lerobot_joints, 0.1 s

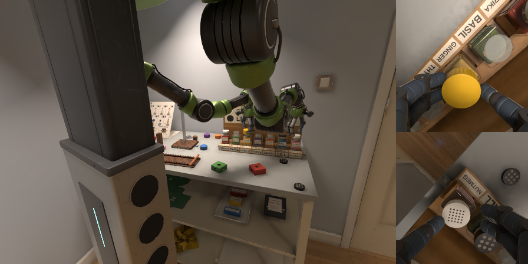R joints -4 44 61 -19 -69 -151, 778 -211 135, 1 0 -100, -91 41 0, 45, tips 0 -31 146, 12 32 147, -12 31 146. L joints -22 46 57 -39 -91 -108, 717 40 129, 0 1 -100, 57 82 1, 40, tips 0 29 145, 12 -28 146, -12 -28 147. Torso joints 629. Base. Camera -277 -403 478, 73 61 -31, 63 -78 -6
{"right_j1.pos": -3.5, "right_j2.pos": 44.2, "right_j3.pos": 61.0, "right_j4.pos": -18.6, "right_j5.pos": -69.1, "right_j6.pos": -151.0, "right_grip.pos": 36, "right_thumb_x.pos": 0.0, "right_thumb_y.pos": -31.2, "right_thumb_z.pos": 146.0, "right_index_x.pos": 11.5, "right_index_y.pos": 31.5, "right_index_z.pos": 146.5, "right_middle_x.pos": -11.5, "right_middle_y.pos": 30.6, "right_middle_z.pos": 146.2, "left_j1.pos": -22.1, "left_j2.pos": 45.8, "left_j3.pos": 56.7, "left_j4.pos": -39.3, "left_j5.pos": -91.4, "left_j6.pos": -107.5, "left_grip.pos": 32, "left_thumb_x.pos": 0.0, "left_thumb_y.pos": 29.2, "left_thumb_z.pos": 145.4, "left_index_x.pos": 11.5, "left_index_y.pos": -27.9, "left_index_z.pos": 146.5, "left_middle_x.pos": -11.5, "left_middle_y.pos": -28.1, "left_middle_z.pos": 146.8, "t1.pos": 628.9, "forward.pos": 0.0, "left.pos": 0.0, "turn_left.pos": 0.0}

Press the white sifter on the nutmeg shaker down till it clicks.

{"right_j1.pos": -4.5, "right_j2.pos": 40.3, "right_j3.pos": 67.1, "right_j4.pos": -18.9, "right_j5.pos": -71.7, "right_j6.pos": -150.9, "right_grip.pos": 38, "right_thumb_x.pos": 0.0, "right_thumb_y.pos": -33.4, "right_thumb_z.pos": 145.9, "right_index_x.pos": 11.5, "right_index_y.pos": 31.5, "right_index_z.pos": 146.5, "right_middle_x.pos": -11.5, "right_middle_y.pos": 30.6, "right_middle_z.pos": 146.2, "left_j1.pos": -22.1, "left_j2.pos": 45.9, "left_j3.pos": 56.6, "left_j4.pos": -39.3, "left_j5.pos": -91.4, "left_j6.pos": -107.5, "left_grip.pos": 20, "left_thumb_x.pos": 0.0, "left_thumb_y.pos": 24.1, "left_thumb_z.pos": 144.7, "left_index_x.pos": 11.5, "left_index_y.pos": -24.1, "left_index_z.pos": 145.9, "left_middle_x.pos": -11.5, "left_middle_y.pos": -23.1, "left_middle_z.pos": 145.8, "t1.pos": 629.0, "forward.pos": 0.1, "left.pos": 0.0, "turn_left.pos": 0.0}
